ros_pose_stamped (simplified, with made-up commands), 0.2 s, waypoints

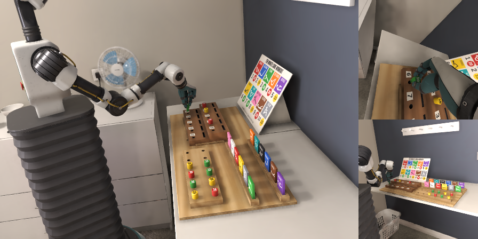R 615 -76 989, 1 -3 -100, 82 58 -1, 13, tips 15 33 125, 24 60 125, 6 62 126, -10 43 56, -22 41 51. Base. Camera -94 -1455 1574, 39 83 -39, 87 -47 -12
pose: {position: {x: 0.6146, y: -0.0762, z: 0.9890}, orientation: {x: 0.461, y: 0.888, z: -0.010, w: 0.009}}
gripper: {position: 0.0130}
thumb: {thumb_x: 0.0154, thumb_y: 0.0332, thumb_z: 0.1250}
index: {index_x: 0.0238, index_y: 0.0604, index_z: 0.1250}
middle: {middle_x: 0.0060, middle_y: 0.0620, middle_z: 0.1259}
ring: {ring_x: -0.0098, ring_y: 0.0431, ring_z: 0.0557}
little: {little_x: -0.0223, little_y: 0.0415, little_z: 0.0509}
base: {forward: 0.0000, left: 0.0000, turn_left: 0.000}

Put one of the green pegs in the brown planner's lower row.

pose: {position: {x: 0.6146, y: -0.0767, z: 0.9866}, orientation: {x: 0.461, y: 0.887, z: -0.009, w: 0.010}}
gripper: {position: 0.0000}
thumb: {thumb_x: 0.0154, thumb_y: 0.0424, thumb_z: 0.1221}
index: {index_x: 0.0229, index_y: 0.0568, index_z: 0.1239}
middle: {middle_x: 0.0063, middle_y: 0.0554, middle_z: 0.1234}
ring: {ring_x: -0.0099, ring_y: 0.0433, ring_z: 0.0555}
little: {little_x: -0.0219, little_y: 0.0415, little_z: 0.0514}
base: {forward: 0.0002, left: 0.0000, turn_left: 0.001}
